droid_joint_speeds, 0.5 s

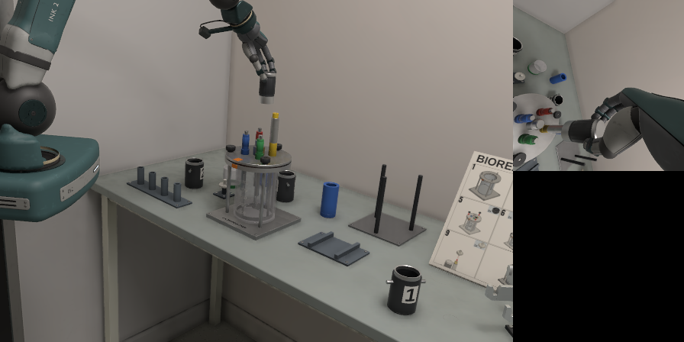R joints -44 12 100 24 -39, 489 404 398, 43 -12 -90, 27 96 0, 32, tips 14 23 124, 24 69 125, 6 71 126. Torso joints 663. Base. Camera 533 -933 596, -4 95 -32, 100 6 7

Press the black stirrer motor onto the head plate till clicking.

[-0.02, 0.03, 0.06, -0.08, -0.01, 0.82, 0.003, -0.002, 0.002, 0.000, 0.000, 0.000, 0.000, 0.000, 0.000, 0.000, 0.000, 0.000, 0.000]
